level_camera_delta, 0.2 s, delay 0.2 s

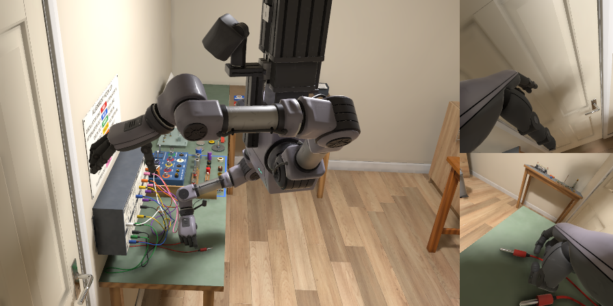R -98 1277 1554, 19 98 1, 2 1 -100, 7, tips 16 31 109, 22 62 110, 5 44 74, -11 40 66, -27 38 60. L -207 483 849, -17 98 14, 98 16 8, 96, tips 15 12 123, 26 -105 124, 5 -106 125, -16 -106 122, -40 -102 103. Base. Camera 2103, 2 47 88, 100 -4 0

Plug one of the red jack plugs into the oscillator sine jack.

R511515489500499500501t500500500i500501500m500500500r500500500l500500500 L500500500 B500500500
